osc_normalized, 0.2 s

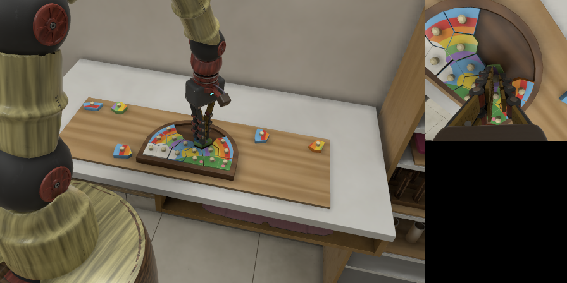R 538 -56 64, -1 0 -100, 89 -46 -1, 8. Base. Camera -235 -397 792, 69 28 -67, 42 -91 5

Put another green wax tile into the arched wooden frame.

[0.002, -0.003, -0.030, 0.000, 0.000, 0.000, 1.00, 0.000, 0.000, 0.000]
